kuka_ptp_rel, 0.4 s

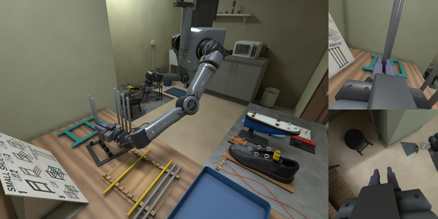R joints -22 8 -9 128 -3 -88 3, 354 -206 46, 30 0 -96, 21 -98 6, 24. L joints 37 27 -14 39 -54 34 6, 698 267 148, 68 -73 2, -73 -68 0, 11. Torso joints 483. Base. Camera 585 985 644, -29 -81 -51, -95 32 3

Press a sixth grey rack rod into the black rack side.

L: PTP_REL {A1 -0.06, A2 -0.04, A3 -0.26, A4 -0.39, A5 0.06, A6 0.41, A7 -0.30}
L: GRIP(0.2)
